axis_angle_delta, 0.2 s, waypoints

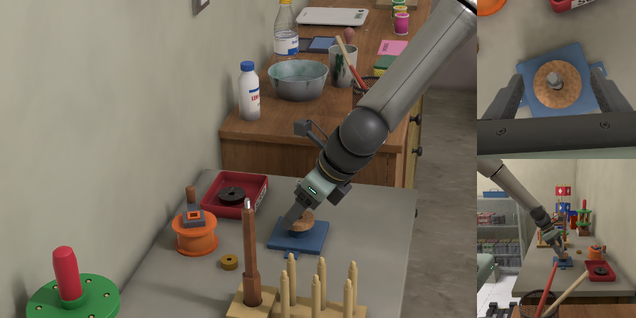R 535 35 819, 52 -15 -84, -27 -96 0, 74. Camera 293 1104 1518, 27 -84 -47, -96 -28 -5

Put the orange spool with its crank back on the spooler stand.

position: 1.6 0.5 2.6; gripper: 9.2
